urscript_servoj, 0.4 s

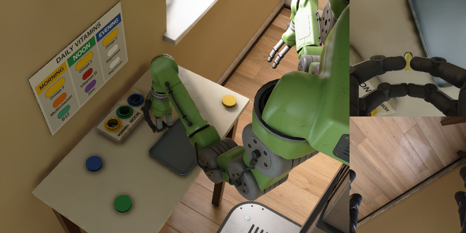R joints 62 -16 58 56 138 122 21, 269 -550 -8, 0 0 -100, 57 82 0, 126, tips 18 -74 147, 18 74 147, -18 74 147, -18 -74 147. L joints -25 10 22 80 113 145 119, 501 36 43, 7 12 -99, -90 44 -1, 3, tips 18 10 130, 18 -10 130, -18 -6 129, -18 6 129. Torso joints 753. Base. Camera 17 667 1144, 33 -50 -80, -84 -54 0
servoj([1.0795, -0.2834, 1.0148, 0.9828, 2.4092, 2.1261, 0.3699]) # right
rq_move(0) # right
set_thumb([0.018, -0.074, 0.147]) # right
set_index([0.018, 0.074, 0.147]) # right
set_middle([-0.018, 0.074, 0.147]) # right
set_ring([-0.018, -0.074, 0.147]) # right
servoj([-0.4447, 0.1757, 0.3900, 1.3912, 1.9805, 2.5313, 2.0694]) # left
rq_move(248) # left
set_thumb([0.018, 0.010, 0.130]) # left
set_index([0.018, -0.010, 0.130]) # left
set_middle([-0.018, -0.006, 0.129]) # left
set_ring([-0.018, 0.006, 0.129]) # left
set_torso([0.753])
set_base([0.000, 0.000, 0.0000])

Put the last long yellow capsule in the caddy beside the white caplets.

servoj([1.0809, -0.2863, 1.0167, 0.9847, 2.4091, 2.1273, 0.3679]) # right
servoj([-0.4512, 0.5620, 0.1909, 1.0684, 2.1678, 2.1903, 2.0807]) # left
rq_move(255) # left
set_thumb([0.018, 0.005, 0.128]) # left
set_index([0.018, -0.001, 0.126]) # left
set_middle([-0.018, 0.001, 0.125]) # left
set_ring([-0.018, 0.000, 0.125]) # left
